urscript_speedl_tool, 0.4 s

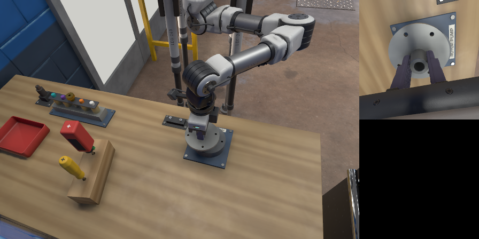R 13 579 375, 0 100 1, 27 -1 96, 27. Base. Camera 681, -8 80 59, 100 10 0

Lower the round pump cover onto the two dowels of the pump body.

speedl(in_tool([-0.040, 0.036, 0.024, 0.01, 0.00, 0.67]), a=5)
rq_move(221)
set_base([0.000, 0.000, 0.000])
